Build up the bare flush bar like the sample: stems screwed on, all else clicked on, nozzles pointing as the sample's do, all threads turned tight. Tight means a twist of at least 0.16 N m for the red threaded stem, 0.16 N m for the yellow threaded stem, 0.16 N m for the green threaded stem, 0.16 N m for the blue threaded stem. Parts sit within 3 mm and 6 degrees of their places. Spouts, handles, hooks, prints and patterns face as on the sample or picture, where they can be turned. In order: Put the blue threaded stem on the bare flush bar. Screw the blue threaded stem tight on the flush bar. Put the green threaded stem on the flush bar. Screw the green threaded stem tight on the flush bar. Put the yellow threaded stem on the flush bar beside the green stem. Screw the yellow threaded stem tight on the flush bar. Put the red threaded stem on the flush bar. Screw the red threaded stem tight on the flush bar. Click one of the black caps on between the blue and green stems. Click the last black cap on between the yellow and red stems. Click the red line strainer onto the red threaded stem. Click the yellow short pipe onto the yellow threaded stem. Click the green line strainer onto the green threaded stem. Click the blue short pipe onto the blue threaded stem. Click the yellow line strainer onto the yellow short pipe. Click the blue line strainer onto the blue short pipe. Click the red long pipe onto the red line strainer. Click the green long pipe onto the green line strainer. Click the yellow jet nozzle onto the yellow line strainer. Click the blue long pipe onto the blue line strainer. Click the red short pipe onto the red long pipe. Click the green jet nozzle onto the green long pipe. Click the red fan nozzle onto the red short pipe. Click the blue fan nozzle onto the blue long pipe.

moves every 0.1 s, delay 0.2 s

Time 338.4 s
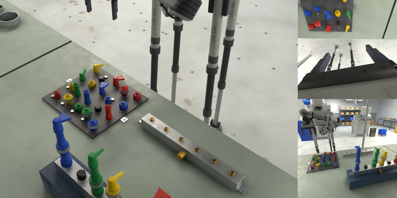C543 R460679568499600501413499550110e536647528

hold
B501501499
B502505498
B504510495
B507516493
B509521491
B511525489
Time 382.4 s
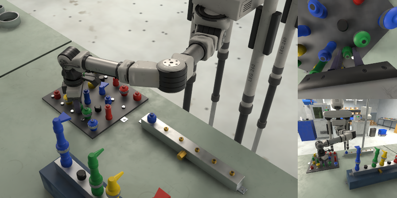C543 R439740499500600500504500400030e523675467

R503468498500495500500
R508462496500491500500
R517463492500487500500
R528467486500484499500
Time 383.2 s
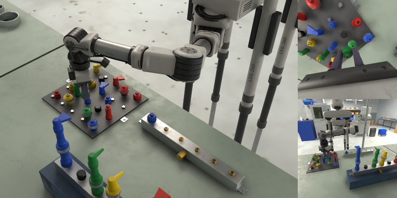C543 R448719495500600500526500403030e536662465

R547495476501482499500
R547496476500481499500
R548497477500481500500
R548498477500482500500e552499504
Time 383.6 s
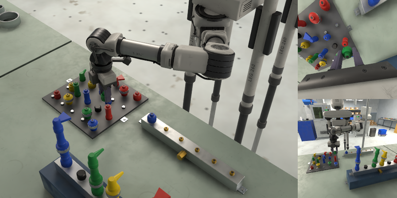C543 R470713484500600500554500416030e558657462

R548499476500482499500e551502506
R547499476500482499500
R547499477500482500500
R547499477500481500500
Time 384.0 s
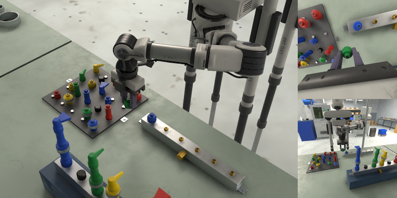C543 R491712474500600500575500434030e581657463

R548500477500481499500
R548500477500482499500
R547501477500482500500
R544502478500483500500
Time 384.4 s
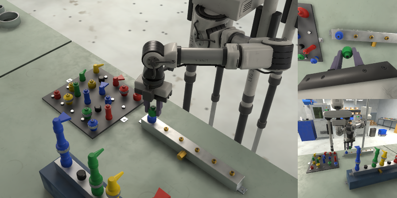C543 R512712464500600500591500458030e601657470

R535505483500486499500
R524506488500490499500
R511504494
R503501498
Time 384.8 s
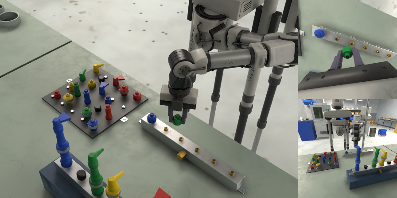C543 R530713455500600500598500481030e617658479

R500500500500500500500
hold
R500501500
R499509500
R499518501
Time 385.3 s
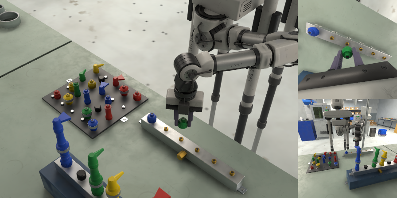C543 R533714454500600500599500485030e619658481

R499526501
R499529500
R500525500
R500518500e501511497
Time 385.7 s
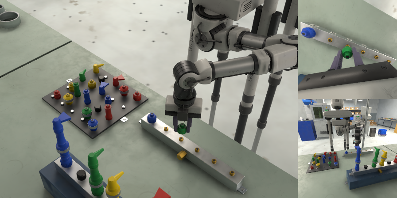C543 R533723454500600500599500485030e619661480

R500511501e501508498
R500507500e501505499
R500506500
R500505500500504500500
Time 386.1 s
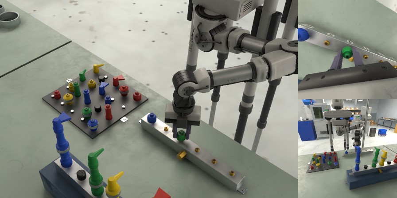C543 R533730454500600500599500485030e619665478

R499503501501523501500
R499503501501543500500
R499503501502553500500
R499503501502556500500
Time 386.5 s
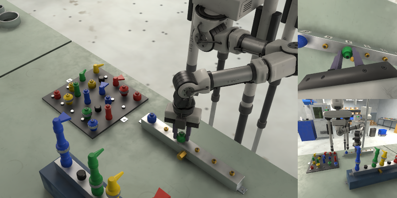C543 R533731453500600499593500464030e619667478

R499503501502556500500
R499503502502556500500
R499503502501556499500
R499503502502556499500e499515496
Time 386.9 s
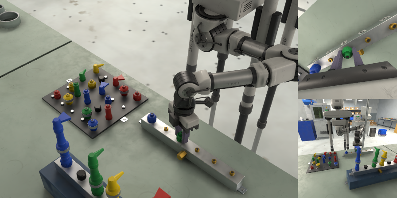C543 R533731453500600499538499408030e620672477

R499503502502556499500
R499503502502557500500
R499503502502557499500
R499503502502556499500
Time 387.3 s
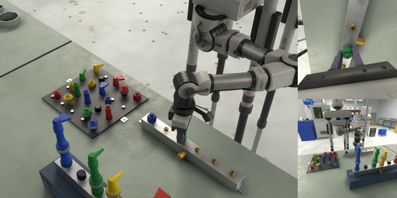C543 R533731453500600499459499409030e620677476

R499503502502556499500
R499503502502556499500
R499503503502556499500
R499503503502556498500e496513496
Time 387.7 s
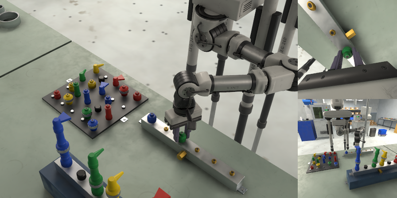C543 R533731453499600498409499459030e620681476

R499503503502556498500
R499503502502556498500
R499503502502557498500
R499503502501553499500
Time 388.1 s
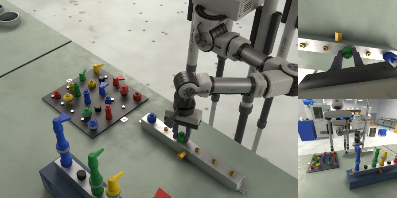C543 R533731453499600499408500538030e620685475

R499503502501534499500
hold
hold
hold
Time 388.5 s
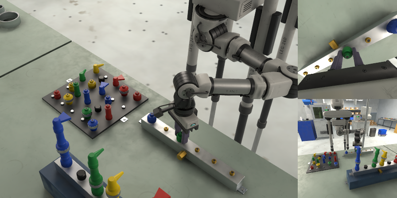C543 R533731453500600500454500589030e619687475

R499503502500501500516
hold
hold
R499503502501500499500
hold
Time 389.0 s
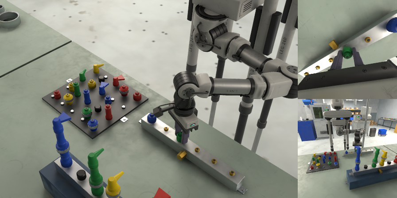C543 R533731453499600499455500589030e619687475

hold
R501499500499488500500
R500499500499466500500
R500500500500451500500
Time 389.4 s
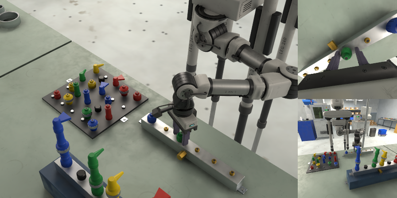C543 R533732454500600500455500589046e619687474

R500500500500446500500
R500500500499445500500
R500500500499445500500
R500500500499445501500
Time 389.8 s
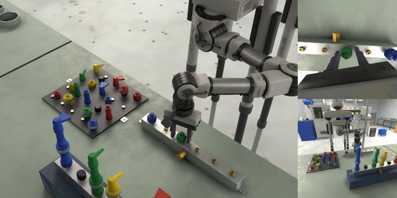C543 R533732454500600500407500536046e619685475

R500499500499444501500
R500499500500445500500
R500500500500445500500e501493501
R500500500499445500500
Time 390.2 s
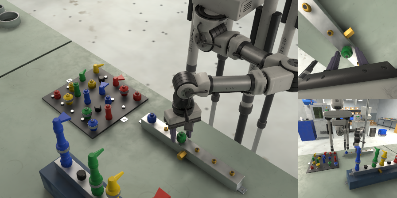C543 R533731454500600500410500457046e620681475

R501500500499445500500
R500500500500445500500
R500500500500445501500
R500499500499445500500
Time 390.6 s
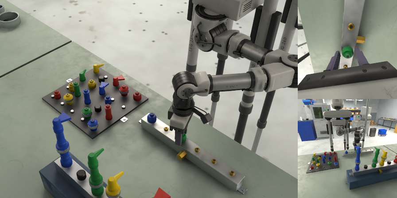C543 R533731454500600500470500405046e620677476

R500499500499445500500
R500500500499445500500e501492502
R501500500499445500500
R500500500499445500500
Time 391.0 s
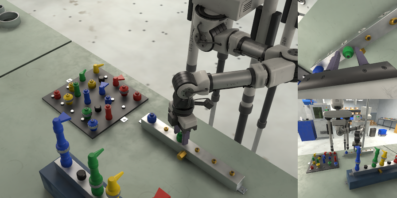C543 R533731454500600500540500408046e619672477

R500500500499445500500
R500499500500445501500
R501499500500444501500
R500500500499444500500
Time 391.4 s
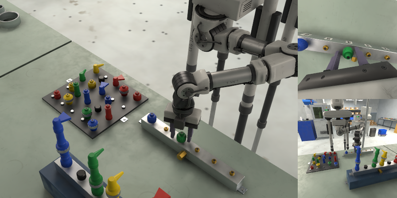C543 R533731454500600500597500476046e619668478

R500500501499445500500
R500499500499446500500
R500499500500445500500e499499500
R500500500500445500500e502505499
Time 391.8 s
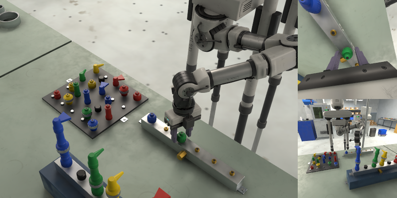C543 R533731454500600500584500555046e618661479

R500500500500445500500
R500500500499457500500
R500500500499479500500
R500500500
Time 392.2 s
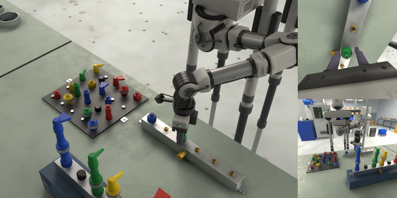C543 R533731454500600500519500598046e618659480

hold
R500500500500500500460
R500500500500500500460
R500500500500500500460
hold
R500500500500500500460
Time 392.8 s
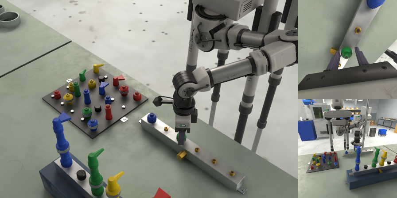C543 R533731454500600500509500600046e617657480

R500500502501500500469
hold
hold
hold
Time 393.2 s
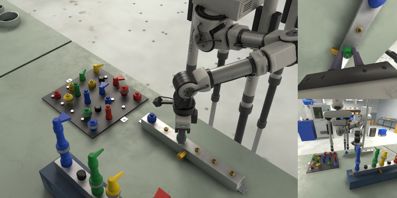C543 R533731453500600499508501600030e617657480

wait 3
R500500502501523500500
R500500502501546500500e504517496
R500500502501556499500
R500500502501557499500
R500500502502557499500
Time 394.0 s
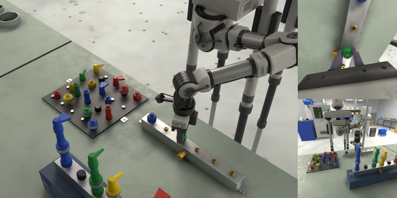C543 R533731453500600499530501595030e618660480

R500500502502556499500
R500500502502556499500e500517495
R500500502501557499500
R500500502501557499500
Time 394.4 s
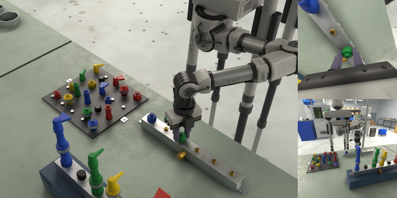C543 R533731453499600499594501533030e620666478

R499500501501557498500
R499500501501557498500
R499500501501556499500
R499500501500556499500
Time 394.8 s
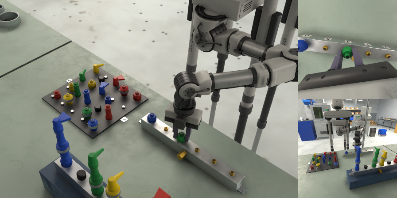C543 R533731453499600500588501453030e620673477

R499500501500557499500e500513497
R499500501501557500500
R499500501501557500500
R499500501501557500500
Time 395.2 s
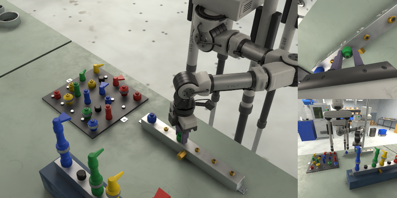C543 R533731453500600500536500407030e620677476

R499500501501556499500
R499500501501556499500
R499500501501557499500
R499500501501557499500e497511497
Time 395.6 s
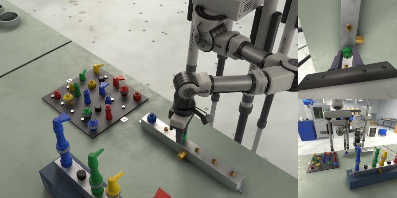C543 R533731453500600499455499411030e620681476

R499500501502557499500
R499500501502557499500
R499500501501557499500e497491499
R499500501501556499500e499486500
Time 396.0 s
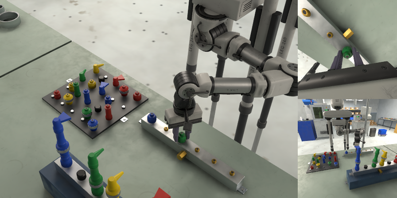C543 R533731453499600499404499472030e620686475

R499500501501556499500
R499500501500557499500
R499500501500553499500
R499500501500534499500
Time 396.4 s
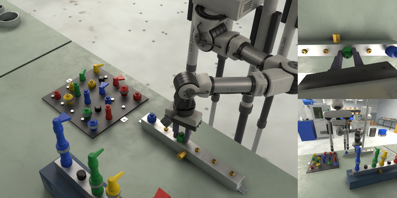C543 R533731453499600500420499560030e620684475

hold
hold
hold
R499500501500501499516
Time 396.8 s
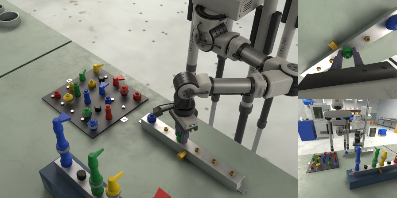C543 R533731453500600500459500591030e619685475

hold
R499500501500500500500
hold
R500500500
hold
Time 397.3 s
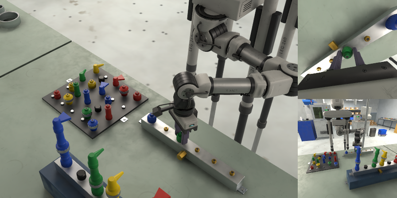C543 R533731453500600500460500591041e619685475

R500500500500488500500
R500500500499466500500
R500500500499450500500
R500500500500445500500
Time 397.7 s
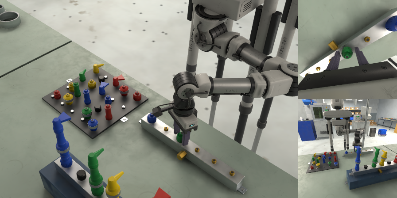C543 R533731453500600500454500589046e619685475

R500500500500444500500
R500500500500444500500
R500500500499445500500
R500500500499445500500
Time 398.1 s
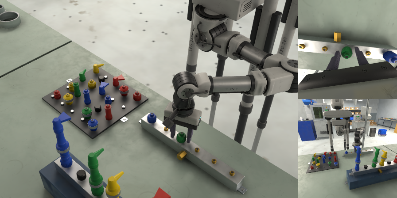C543 R533731453500600500405500530046e619681475

R500500501500444500500
R501500500500444500500
R501500500499444500500e501493502
R500500500499444500500
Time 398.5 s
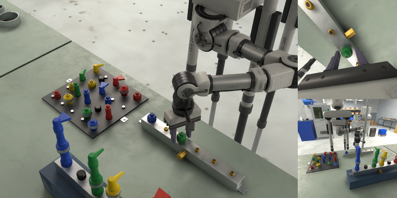C543 R533731454500600500413500451046e619677476

R500500500499445501500
R500500500499445501500
R500500500500444500500
R500500500500444500500
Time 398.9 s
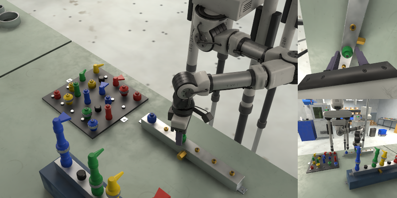C543 R533731454500600500468500405046e620673477

R500500500499444500500
R500499500499445500500
R500500500499445500500
R500500500499444500500
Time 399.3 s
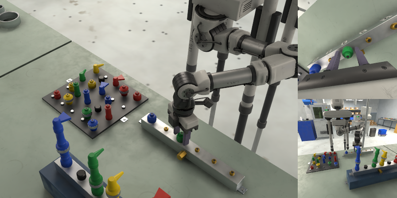C543 R533731454500600500557500418046e619668478

R501500501500444500500
R501500500500444501500
R500500500499445500500e499499500
R499500500499445500500e501504499
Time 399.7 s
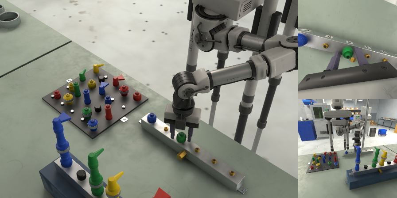C543 R533731454500600500599500486046e618661479

R499500500499444500500
R500500500500444500500e500500500
R500499500500445500500e500505498
R500500500499445500500
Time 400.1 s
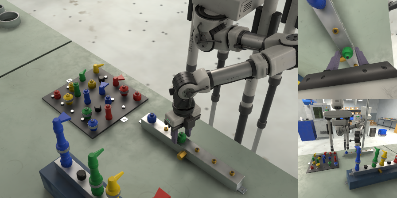C543 R533731454500600500584500554046e618659480

R501500500499456500500
R500500501500478500500
R500500500
hold
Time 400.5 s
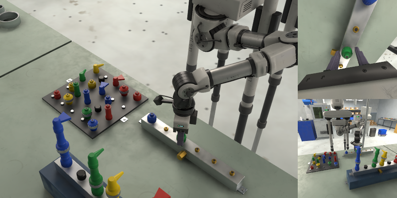C543 R533731454500600500513500599046e617658480

R500500500500500500460
R500500500500500500460
R500500500500501500460
hold
hold
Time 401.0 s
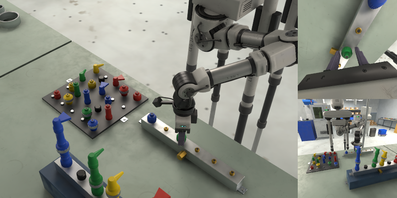C543 R533731454500600500508500600046e617657480

R500500500500500500465
hold
hold
hold
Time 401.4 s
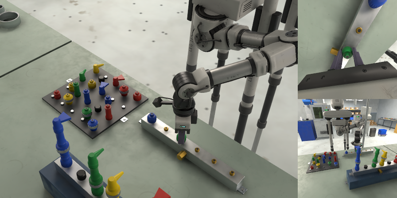C543 R533731453500600500508500600030e617657480

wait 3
R500500501500523500500
R500500501501546500500e504516496
R500500501501555500500
R500500501501556500500
R500500501501556500500
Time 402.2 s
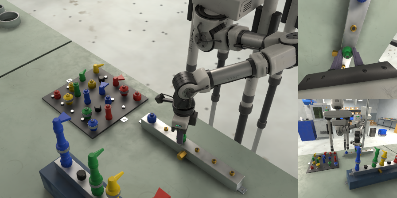C543 R533731453500600500540500592030e618660479

R500500501501555499500e503517496
R500500501501555499500
R500500501501556499500
R500500501501556499500
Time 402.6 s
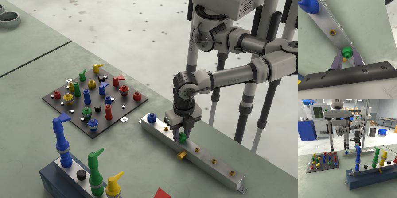C543 R533731453499600499594501533030e620667478

R499500501501556499500
R499500501501556498500
R499500501501556498500e497512495
R499500501501556499500
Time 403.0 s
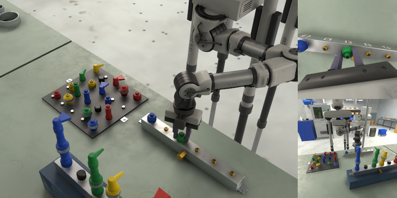C543 R533731453499600499593501463030e620673477

R499500501501556499500
R499500501501556500500
R499500501501555500500
R498500501501555500500
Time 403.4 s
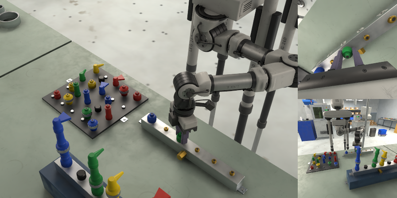C543 R533731453500600500525500403030e620678476

R498500501501556500500
R498500501501556500500
R498500501501556499500e498511497
R499500501501556499500
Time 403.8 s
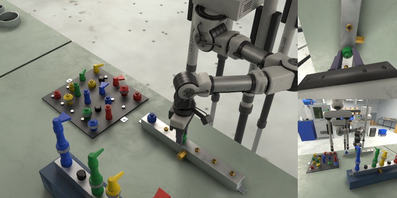C543 R533731453500600499446499416030e620681476

R499500501502556499500
R499500501502556499500
R499500501501556499500
R499500501501556499500e497489499
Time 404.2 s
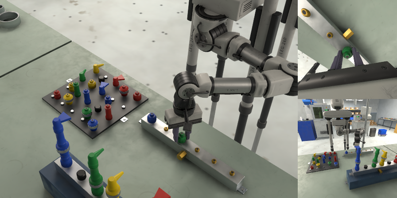C543 R533731453499600499404499472030e620685475

R499500501501556499500
R499500501501555499500
R499500501500552499500
R499500501500533499500
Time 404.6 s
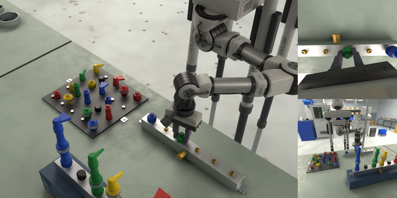C543 R533731453499600500420499561030e620684475

R499500501500512499500
hold
hold
R500500501500500499516
